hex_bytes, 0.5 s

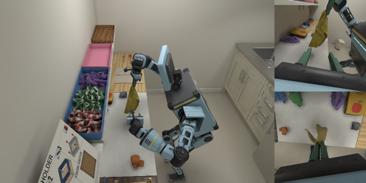R -11 953 1280, -15 99 -7, -34 1 94, 4. L -1 1039 1038, -4 37 93, 100 -1 5, 57. Base. Camera 1348, 1 62 78, 100 -2 0

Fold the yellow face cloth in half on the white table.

7C98497CC88D8004C0F328458038357FE83F803742800800800
